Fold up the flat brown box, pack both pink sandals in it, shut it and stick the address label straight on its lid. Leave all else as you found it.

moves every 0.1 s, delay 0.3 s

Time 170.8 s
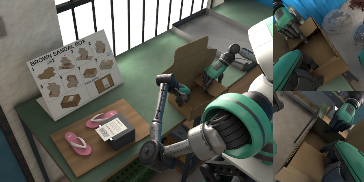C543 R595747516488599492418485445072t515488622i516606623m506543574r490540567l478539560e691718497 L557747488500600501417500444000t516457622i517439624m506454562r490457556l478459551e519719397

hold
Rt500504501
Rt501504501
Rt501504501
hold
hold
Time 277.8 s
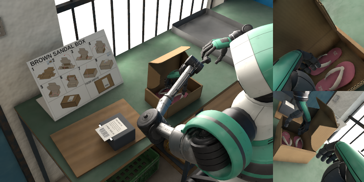C543 R596727547462592491409461485060t515509624i521584625m504584626r487585622l473587609e674713485 L555736505507599490553488416057t515490624i521418625m504417625r487417621l473415609e517706421

R472518525500493506500 L504465490500511500500e483472503
R467521511500495504500 L503457494500508500500e482459506
R459526495 L501450498501506500500e485453507
R457529481 L501444500502504500500e488449506
R461527472 L500444501503503500500e491450504
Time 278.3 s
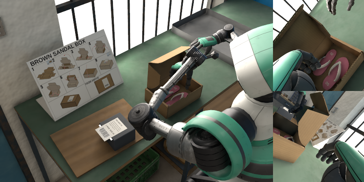C543 R579738564450585481420447471060t515509624i521584625m504584626r487585622l473587609e642705504 L558717498503599488529488405057t515490624i521418625m504417625r487417621l473415609e507693421

R475521470 L496449506506501502500e493455501
R491513474 L491455515510499503500e497468500
R501506485 L487465522514496505500e499479500
R502502494500500501500 L486475526516495506500
L484481527517494506500
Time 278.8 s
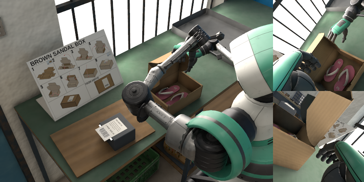C543 R563749553451585482420448471060t515509624i521584625m504584626r487585622l473587609e638713499 L557693500500600495525495403057t515490624i521418625m504417625r487417621l473415609e503673423

L483482528518494506500
L481485530517494506500
L480488533516494505500
L480496529511496504500
L483504523506498502500e502501502
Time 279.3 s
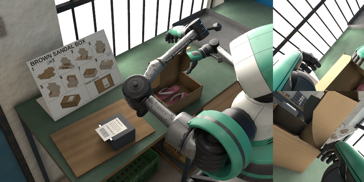C543 R564750551450585482420447471060t515509624i521584625m504584626r487585622l473587609e641717496 L548681516489596525534528410057t515490624i521418625m504417625r487417621l473415609e503666423

L489506513
hold
hold
hold
L501507499t500501500i500498500m500499500r500498500l500499500
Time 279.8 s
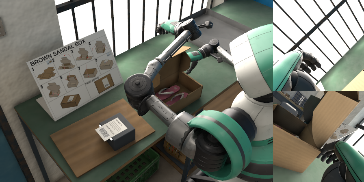C543 R564750551450585482420447471060t515509624i521584625m504584626r487585622l473587609e641717496 L541681527485593535536538415057t515490624i521418625m504417625r487417621l473415609e504666424

L501515498
L502519496l500499500
L504517494500501500500
L506515492
L508513491
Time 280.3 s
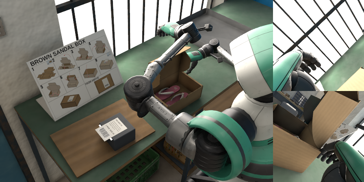C543 R564750551450585482420447471060t515509624i521584625m504584626r487585622l473587609e641717496 L542685526485593535536538415059t515490624i521416625m504416625r487415621l472413609e504669424

L509513489
L509512489
R500500500 L508513489499499500500
L508514490
L508514491e499503499
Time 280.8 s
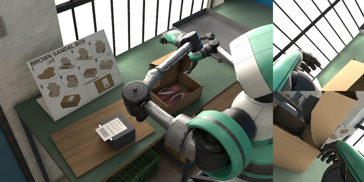C543 R564750551450585482420447471060t515509624i521584625m504584626r487585622l473587609e641716496 L545692522486593535535538414059t515490624i521416625m504416625r487415621l472413609e502673422

L507514491498500499500
L507515492497499498500t501502500
L506516492496498498500
L506517493494498498500
L505517494493498497500
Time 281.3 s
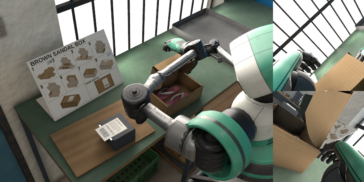C543 R564750551450585482420447471060t515509624i521584625m504584626r487585622l473587609e641717496 L549699516487594532537535414058t515490624i521416625m504416625r487415621l472413609e502676422

L504517495492498496500t500502500
L503517495491498495500
L503517496491498496500
L503517496492497497500i500502500
L504518495495497498500
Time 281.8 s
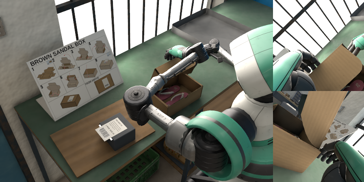C543 R564750551450585482420447471060t515509624i521584625m504584626r487585622l473587609e641717496 L552708513491598520542522412061t515491624i521415625m504416625r487415621l472413609e504679423

L504518494497497498500e502505500
L503518494499498499500
L503518494501498500500t499498500
L503519493504497503500r500502500l500502500
L504519493508496505500t500493500i500504500m500501500r500506500l500506500
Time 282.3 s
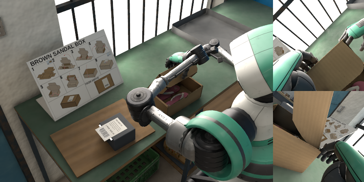C543 R564750551450585482420447471060t515509624i521584625m504584626r487585622l473587609e641716496 L554716510494599511547512412063t515493624i521415625m504416625r487415621l472413609e506682424

L504519493511497507500t500491500i500505500m500502500
L504519493512497508500
L503519493512497508500m500502500r500501500
L503518493512497508500t500494500i499503500e503508500
L503517494512499508500t500495500m500501500e503507500
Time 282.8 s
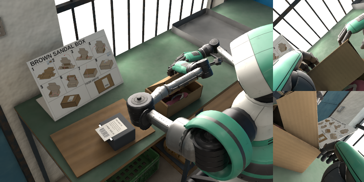C543 R564750550450585482420447471060t515509624i521584625m504584626r487585622l473587609e641716496 L556725507485596524550528418061t515492624i521416625m504416625r487420621l472419609e506687422

L503515494511500508500t501496500i500501500e504507501
L502511497503500502500t501497500e502505499
L500507500494500495500m499500500e500502499
L498504503488499491500t500498500r500500501e498499499
Ri499500500 L497504503487500491500i500501500
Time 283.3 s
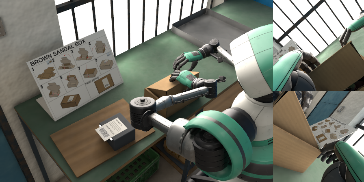C543 R564750551450585482420447471060t515509624i521584625m504584626r487585622l473587609e641716496 L557732504474588539547547425061t515493624i521416625m504416625r487420621l472419609e508691422

L498502503491500494500t500496500m500501500
Lt500492500r500501499
Lt500490500i500502500m501503500
Ri501500500 Lr500501499
R500499502 L499501500t500493500
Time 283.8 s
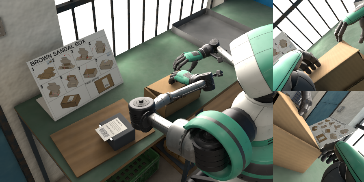C543 R564750551450585482420447471060t515509624i520584625m504584626r487585622l473587609e641717496 L557734504484596525551530419064t515495624i521416625m503415625r487420622l472419609e507690422

R504493509 L497502495499500499500t500498500i500501500m500501500
R508485517 L495503490498500499500t500501500i500499500m499500500r500499500
R512478519500501500500 L496504490498500499500t500503500i500499500m499499500r500498500l500498500
R515475515 L498505493t500504500i500498500m500498500r500497500l500497500
R517473513 L501506496499500499500t500504500i500498500m500498500r500497500l500497500
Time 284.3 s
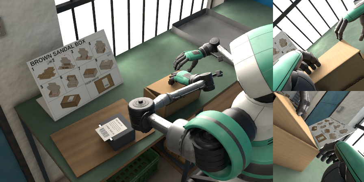C543 R565748553450585482420447471060t515509624i521584625m504584626r487585622l473587609e641716496 L556734503484596524552529419063t515493624i522415625m504414625r487421621l472419609e507691422

R517472512 L502506497498500499500t500505500i500493500m500495500r500493500l500494500
R517473512 L502508497498500499500t500508500i499489500m500491500r500485500l500486497
R516475512 L501509497498500499500t500505500i499489500m500490500
R510484508 L501510497498500498500i499493500r500492500
L501510498498500498500m501497500
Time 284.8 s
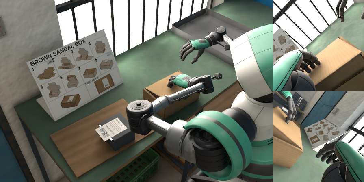C543 R574734561450585482420447472060t515509624i521584625m504584626r487585622l473587609e643708502 L556737500486597522552526419080t515501624i521406625m504406625r487411621l472409608e505692420

L501509499498500498500m501500500
L500508500498500499500i500503500
L500506500498500499500i500504500m500502501
L500506500i500504500m500503501
L500503500499500499500m500504501
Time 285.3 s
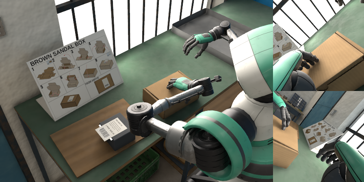C543 R576730563450585482420447472060t515509624i521584625m504584626r487585622l473587609e643705503 L557741499488597519553523418089t515503624i521399625m504399625r487403621l472403606e506694419

hold
R500500500 Li501502501m500505501
Lm500506501
Lm500507501
Lm500507501
R500499498t500503500i500497500m500497500r500497500l500498500 L499502499t500497500i500502500m500506501r500503500l500503501
R498496487501504498500t500504500i500498500m500499500r500495500l500495500 L495495496t500491500i500507500m500509500r500509500l500507503e494494497
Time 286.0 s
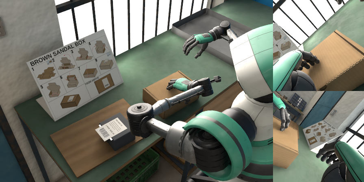C543 R576730563450585482420447472060t515509624i521584625m504584626r487585622l473587609e643705503 L557742499488597519553522418086t515503624i521403626m504400625r487403621l472403606e506695419

R495492474501508496500t501515499i500493500m500496499r500496500 L491487492t500488500i500511500m500513500r500512500l500512502
R494489463501510495500t500503500i500497500m500497500 L487479489t500488500i500511500m500512500r500512500l500506501
R493486457500511494500t500509499i500494499m500496499 L486474487t500496500i500510500m500512500r500505500l500504500
R492485453500512494500t500495500i500501500m500499500 L480475484500502500500t500496500i500504500m500505500r500505500l500503500
R490485451501513494500 L469482478501506500500t500497500i500503500m500505500l500503500e469486466
R490485451501513494500 L460488473502510500500t500496500i500502500e463485449
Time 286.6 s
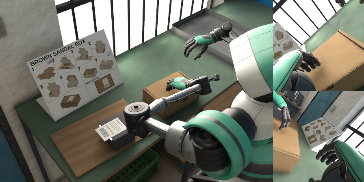C543 R575727552454588489414452480046t515518624i521578625m504580625r487580622l473582609e657715494 L553736496489598518553521418060t515490624i521416626m504414625r487417621l473415609e501691416

R490485451501513494500 L456490470502512501500t500496500i500504500e464485439
R492485455501512495500 L457490469502513501500t499500500i500501500e470485433
R494490465500509496500 L457492469502512500500t499500500e477485429
R496493478500506497500 L457491470502512500500e484484426
R498497490 L457491470502512501500e492483427
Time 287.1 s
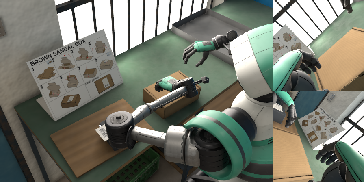C543 R570720529463593500407463501050t515514624i521579625m504579625r487580622l473582609e672716483 L535728484490597522540524412049t515485624i521422626m504420625r487420621l473418609e484684391

L457491470502512501500e500484429
L457491470502512500500e507482432
L457492469502513500500
L457492469502513500500
L458492470502512500500
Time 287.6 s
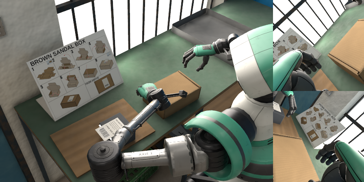C543 R569717521466594503406466508050t515514624i521579625m504579625r487580622l473582609e674715482 L516724471494596527522528407050t515486624i521421626m504420625r487420621l473418609e480677361

R500500500 L459491472502512500500
L462492474502511500500
L469493479502509500500
L478495485501507500500
L489498492
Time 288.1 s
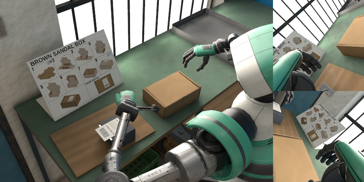C543 R569717521466594503406466508050t515514624i521579625m504579625r487580622l473582609e674715482 L493719455501595533500533405050t515486624i521421626m504420625r487420621l473418609e489670331

hold
hold
hold
hold
B500501500
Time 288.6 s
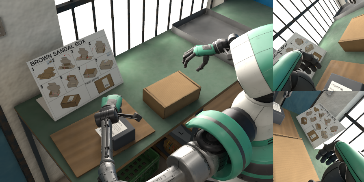C543 R569717521466594503406466508050t515514624i521579625m504579625r487580622l473582609e674715482 L485718450503594534492534406050t515486624i521421626m504420625r487420621l473418609e491670329

B498507500
B494517500
R499499498500500500500 L499500498501500500500 B490528500
B487536501
L498500495 B486541501
B486540500
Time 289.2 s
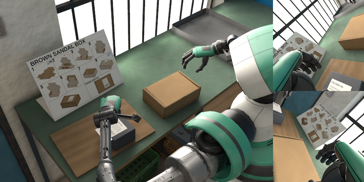C543 R567718519466594503406466508050t515514624i521579625m504579625r487580622l473582609e672715480 L483718447503594533492533406050t515486624i521421626m504420625r487420621l473418609e489670326

B487535500
R501501502 B490527500
B494516500
B497509500
B496511501
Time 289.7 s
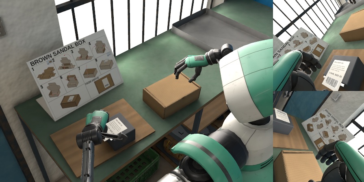C543 R556717498466594503406466507050t515514624i521579625m504579625r487580622l473582609e661715460 L472718427503594535493535407050t515486624i521421626m504420625r487420621l473418609e478670306

B493521501
B489531500
B487538500
B486541501
B486538501
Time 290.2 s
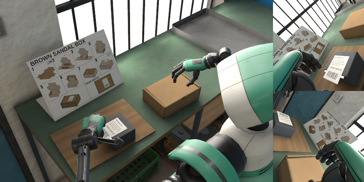C543 R552718492466594502406465507050t515514624i521579625m504579625r487580622l473582609e656715452 L468718420503594534493534406050t515486624i521421626m504420625r487420621l473418609e473670298

B488531500
B492522500
B496512500
B497509500
B495514500
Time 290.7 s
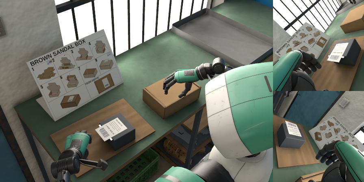C543 R542717475466594503406466507050t515514624i521579625m504579625r487580622l473582609e648715438 L458718403503594535493535407050t515486624i521421626m504420625r487420621l473418609e465670283

B491525500
B488534501
B486540501
B486540501
B488536500
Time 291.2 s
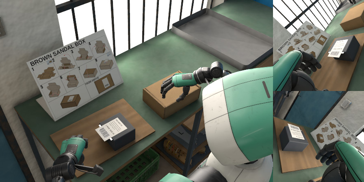C543 R537718467466594502406466507050t515514624i521579625m504579625r487580622l473582609e642715427 L453718395503594534493534406050t515486624i521421626m504420625r487420621l473418609e459670273

B490528500
B494517500
hold
hold
hold
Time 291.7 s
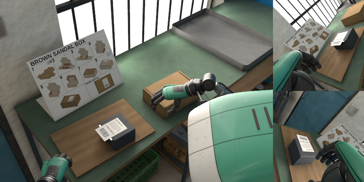C543 R528717451466594503406466507050t515514624i521579625m504579625r487580622l473582609e634715414 L444718379503594535493535406050t515486624i521421626m504420625r487420621l473418609e451670259

hold
hold
hold
Rt500498501i500503501m500498499
Rt500491501i498511501m500484491r500491498l500496500
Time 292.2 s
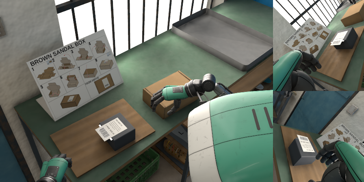C543 R528717451466594503406466507050t515514624i521579625m504579625r487580622l473582609e633715413 L444718379503594534493534406050t515486624i521421626m504420625r487420621l473418609e451670257

Rt500482501i496517501m501472475r501472483l503476495
Rt500479499i495517499m502471459r502462459l506461478
Rt500484498i496514497m502483466r502473454l505466458
Rt500492498r501490469l502484461
Rm500498493l500498476
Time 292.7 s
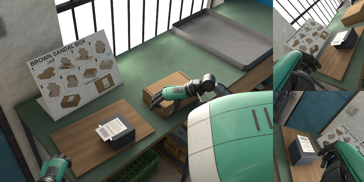C543 R528718451466594503406466507060t515500626i518596627m505554606r488557610l475564606e633715413 L444718379503594534493534406050t515486624i521421626m504420625r487420621l473418609e451670257

Rm500500494
Rr501500498l500501497
Rr501500498l501500498e508489504
Rr500501497e517475510
Re522465513
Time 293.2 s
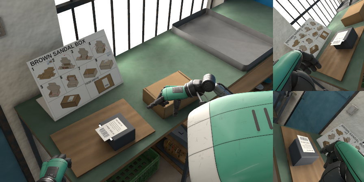C543 R528717451466594503406466507071t515488623i515604624m506544575r490539570l478539561e633715413 L444718379503594534493534406050t515486624i521421626m504420625r487420621l473418609e451670257

Re520463512
Re517461511
Re515460510
Re512459510
Re509459509
